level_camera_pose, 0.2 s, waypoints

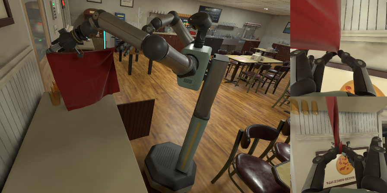R -150 207 930, -75 44 -49, 55 -1 -84, 0, tips 0 -4 145, 23 89 140, 0 9 147, -23 78 145. L -449 214 738, -86 51 -3, 5 4 -100, 0, tips 0 5 144, 23 -78 145, 0 -8 149, -23 -77 145. Camera 1562, 5 49 87, 99 -11 0
R463552483425544451555499416000t500500500i500500500m500500500r500500500 L388554434414551497505504400000t500500500i500500500m500500500r500500500

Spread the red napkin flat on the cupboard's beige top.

R464552480427542446559499419000t500529481m500457468r500501500 L389554433t500473482m500546465r500499500
